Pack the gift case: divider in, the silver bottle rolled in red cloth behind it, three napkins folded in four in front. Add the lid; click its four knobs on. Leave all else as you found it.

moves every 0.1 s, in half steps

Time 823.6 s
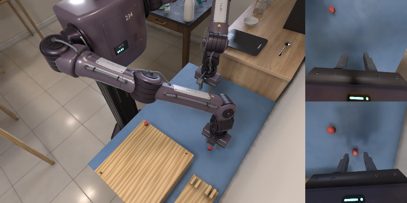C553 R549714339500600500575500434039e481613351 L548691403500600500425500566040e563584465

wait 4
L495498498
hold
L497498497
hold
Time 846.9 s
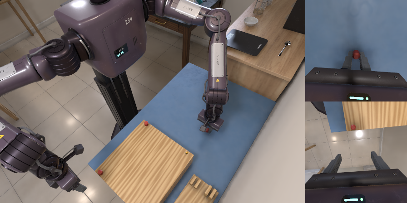C553 R411674294500600500575500434081e351591334 L548723363500600500425500566019e553609422

L498464501
L497450499
L497444497
L493444494
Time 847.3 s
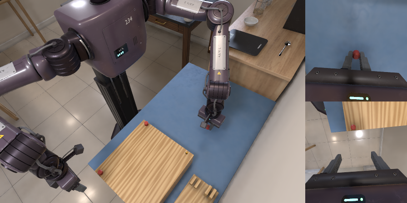C553 R411674294500600500575500434081e351591334 L548713362500600500425500566019e554603424

L487446488
L480452482
L474456474
L470460469
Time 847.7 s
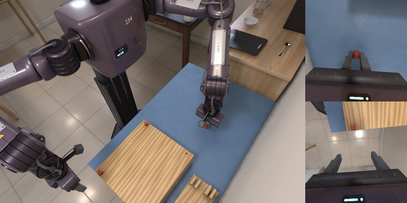C553 R411674294500600500575500434081e351591334 L543702357500600500425500566019e554597422

L469460467
L469462467
L469464467
L467470468
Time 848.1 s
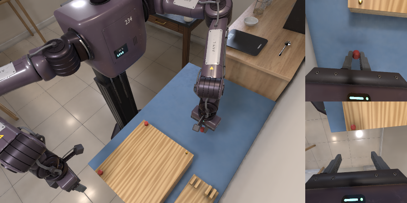C553 R411674294500600500575500434081e351591334 L536694349500600500425500566019e550594416

L465478462
L464484459
L463488457
L461492458
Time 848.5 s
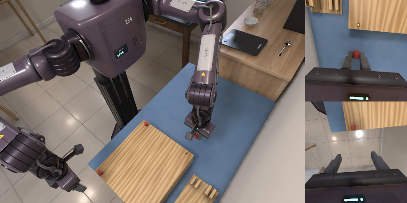C553 R411674294500600500575500434081e351591334 L529692340500600500425500566019e543593408

L462494460
L462496460
L462502461
L468508465
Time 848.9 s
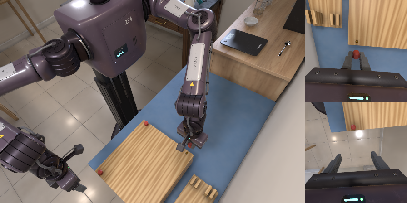C553 R411674294500600500575500434081e351591334 L519692330500600500425500566019e533595399

L477510477
L487508488
L494502496
hold
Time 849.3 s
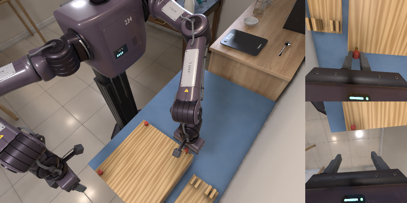C553 R411674294500600500575500434081e351591334 L517693326500600500425500566019e528597395

hold
hold
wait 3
L500502504
L500504504
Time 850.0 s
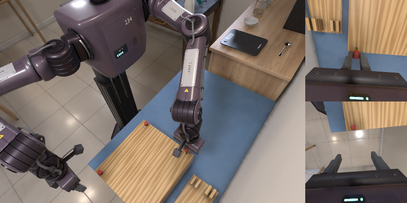C553 R411674294500600500575500434081e351591334 L517693326500600500425500566019e528597395

L500508504
L500510504
L500514504
L500514504
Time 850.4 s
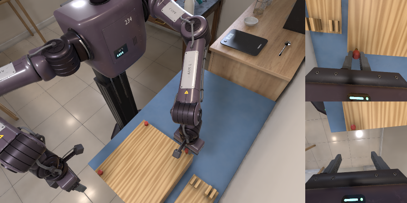C553 R411674294500600500575500434081e351591334 L517696326500600500425500566019e527599395

L500514504
L500512504
L499508503
L499504503
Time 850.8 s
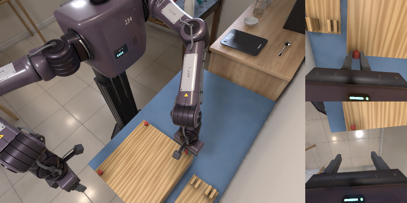C553 R411674294500600500575500434081e351591334 L517699326500600500425500566019e527600395

hold
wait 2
L502498504
hold
L500500504
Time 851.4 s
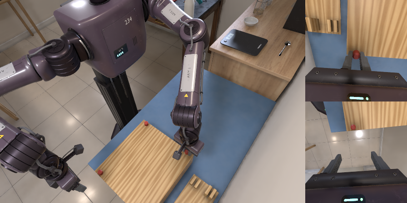C553 R411674294500600500575500434081e351591334 L517699326500600500425500566019e527601395

L500502504
L500504504
L499504503
L499504503
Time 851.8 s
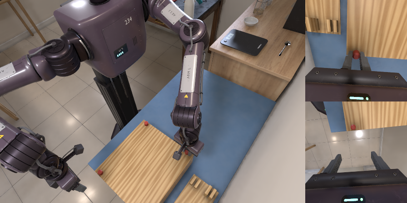C553 R411674294500600500575500434081e351591334 L517700326500600500425500566019e526601395

L500504504
L500504504
L500502504
L499502503
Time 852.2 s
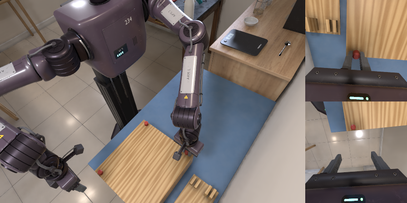C553 R411674294500600500575500434081e351591334 L517701327500600500425500566019e526602395

L499504503
L500504504
L500506504
L500508504
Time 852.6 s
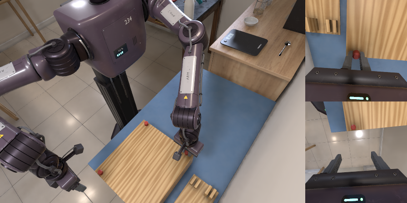C553 R411674294500600500575500434081e351591334 L517702326500600500425500566019e526602394

L501498502
L499498503
hold
hold
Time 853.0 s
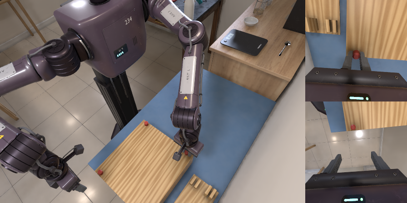C553 R411674294500600500575500434081e351591334 L517702326500600500425500566019e526602394

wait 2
L500500504
L500504504
L500510504
L500516504
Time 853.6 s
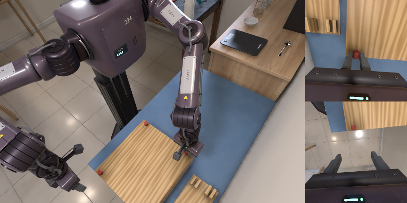C553 R411674294500600500575500434081e351591334 L517702326500600500425500566019e526602394

L500518504
L500518504
L499518503
L500518504
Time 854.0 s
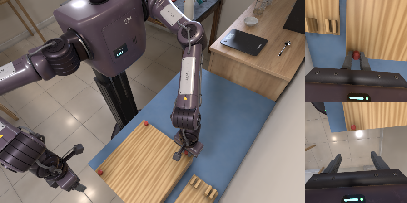C553 R411674294500600500575500434081e351591333 L517703326500600500425500566019e525603394

hold
L500518504
hold
L500518504
hold
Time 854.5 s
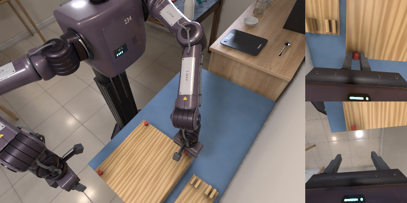C553 R411674294500600500575500434081e351591333 L517703326500600500425500566019e525603394

hold
L501504502
L500506504
L500502504
L500498504
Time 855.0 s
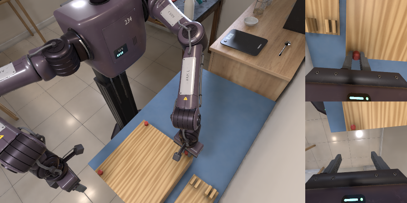C553 R411674294500600500575500434081e351591333 L517703326500600500425500566019e525603394

L500496504
hold
hold
hold
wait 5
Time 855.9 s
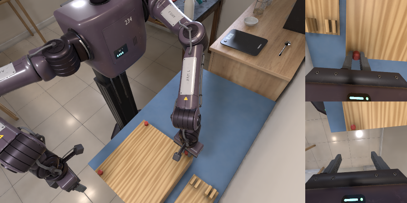C553 R411674294500600500575500434081e351591334 L517703326500600500425500566019e526603394

L500494504
hold
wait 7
L500498504
hold
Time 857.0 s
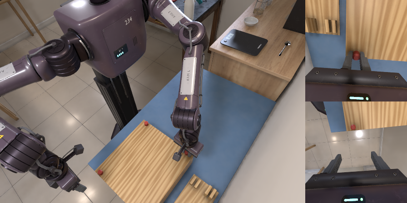C553 R411674294500600500575500434081e351591334 L517703326500600500425500566019e526603394

hold
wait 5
L500498504500500500526
hold
hold
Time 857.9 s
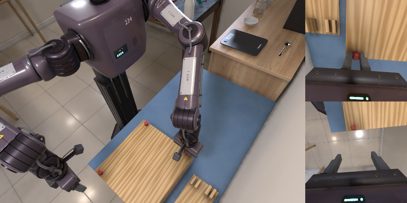C553 R411674294500600500575500434081e351591334 L517703326500600500425500566019e526603394

hold
hold
hold
hold
hold
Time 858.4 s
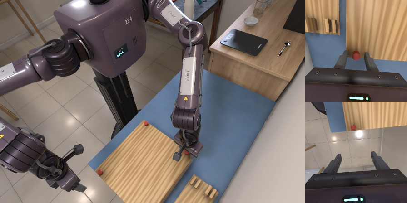C553 R411674294500600500575500434081e351591334 L517703327500600500425500566045e526603394

L499486503
L500472504500500500505
L500456506
L500446511500500500510
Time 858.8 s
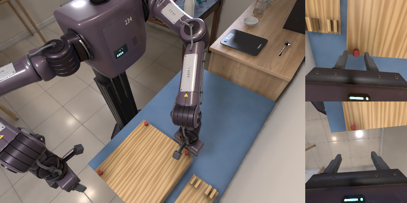C553 R411674294500600500575500434081e351591334 L517698327500600500425500566045e527599395

L505448524
L512454539500500500516
L516460550
L517464556500500500505e541460537
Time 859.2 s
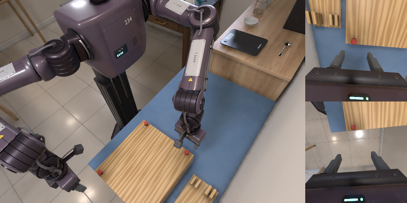C553 R411674294500600500575500434081e351591334 L519687334500600500425500566061e537592402

L515466559e538458539
L514468561500500500505e536470541
L514472561
L515476563501500502504
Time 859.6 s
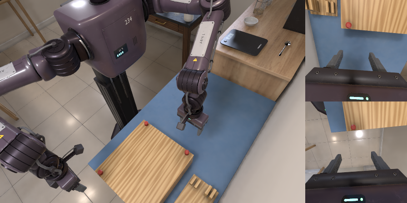C553 R411674294500600500575500434081e351591334 L522680347501600499425501566071e546584412

L513480564e527470545
L512486566502500499504e519462542
L508488568e523480547
L507488569500500500503e526490552
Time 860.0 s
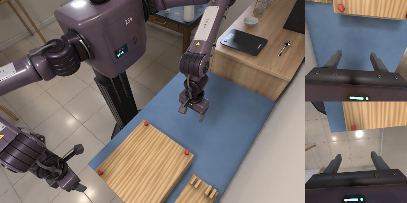C553 R411674294500600500575500434081e351591334 L525677361501600500425501566079e552579424

L509490570
L511490569500500500504
L511490569
L510490567503500501503
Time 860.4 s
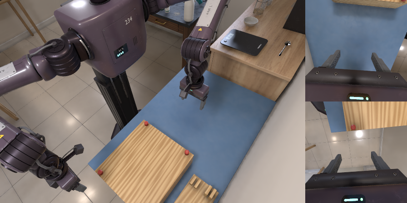C553 R411674294500600500575500434081e351591334 L527675376501600499425501566086e558577437

L510488565
L508490562500500500500
L506494545
L503496529
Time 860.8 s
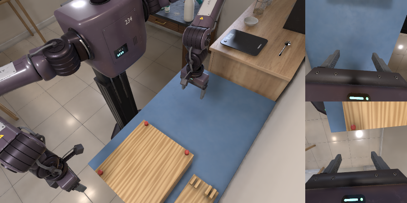C553 R411674294500600500575500434081e351591334 L529673387500600500425500566089e560576449

L502496514
L500498506
hold
hold
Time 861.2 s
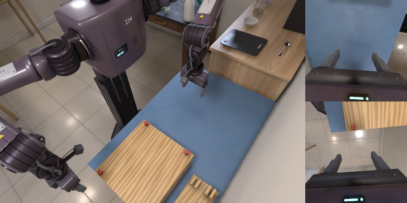C553 R411674294500600500575500434081e351591334 L529673389500600500425500566089e560576451

hold
hold
hold
hold
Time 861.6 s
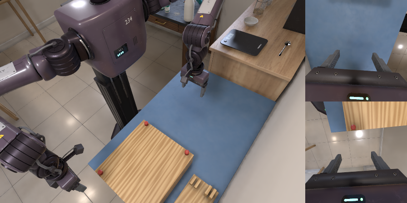C553 R411674294500600500575500434081e351591334 L530673390500600500425500566089e560576451

hold
hold
hold
hold
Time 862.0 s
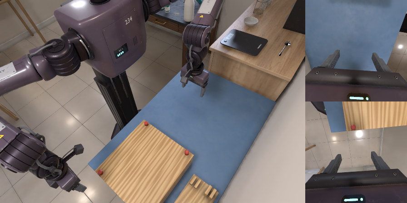C553 R411674294500600500575500434081e351591334 L530673390500600500425500566089e560576451

done
